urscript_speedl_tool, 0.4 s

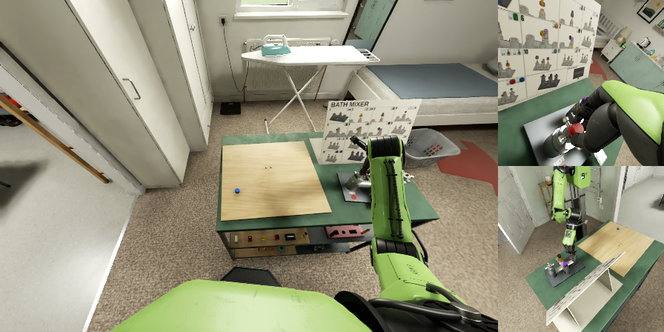R 463 537 383, 0 100 0, 89 0 46, 13, tips 15 31 125, 23 60 126, 6 58 125, -10 44 55. Base. Camera 674, 0 80 60, 100 0 0

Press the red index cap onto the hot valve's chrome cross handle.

speedl(in_tool([0.000, 0.000, 0.000, 0.00, 0.00, 0.00]), a=5)
rq_move(199)
set_thumb([-0.007, -0.073, 0.023])
set_index([0.005, 0.051, 0.016])
set_middle([0.001, 0.036, 0.012])
set_ring([0.000, 0.000, 0.000])
set_base([0.000, 0.000, 0.000])
